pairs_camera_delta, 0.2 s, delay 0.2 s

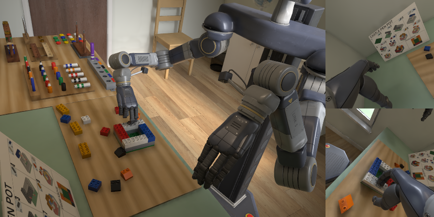R -140 38 1090, -15 79 59, 43 59 -68, 36, tips 15 20 124, 24 71 124, 6 72 124, -10 40 66, -22 39 59. L 121 132 607, -12 82 55, 74 -30 61, 96, tips 15 12 123, 21 -106 124, 4 -106 125, -13 -107 122, -28 -104 102. Base. Camera 718, 12 -82 -55

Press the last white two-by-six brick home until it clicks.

R: position x=-3 y=+16 z=+11 rotation rx=+1.5 ry=+0.1 rz=+0.3 grip=+3 thumb thumb_x=+0 thumb_y=+0 thumb_z=+0 index index_x=+1 index_y=+3 index_z=+2 middle middle_x=+0 middle_y=+3 middle_z=+3 ring ring_x=+0 ring_y=+0 ring_z=+0 little little_x=+0 little_y=+0 little_z=+0 | L: position x=-2 y=+1 z=+0 rotation rx=+0.0 ry=+0.1 rz=-0.1 | base forward=+0 left=+0 turn_left=+0.0
